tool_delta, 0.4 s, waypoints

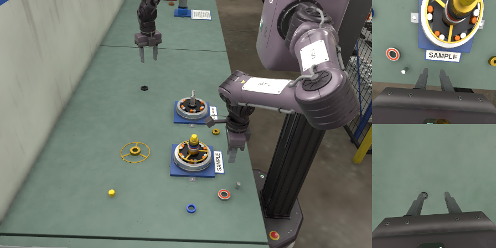R -140 641 1272, 0 100 0, 87 0 49, 52. L 183 701 720, 0 100 0, 1 0 100, 28. Base. Camera 762, 3 62 78, 100 -5 0

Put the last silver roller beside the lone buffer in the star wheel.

R500500500 L482412511 B500500500
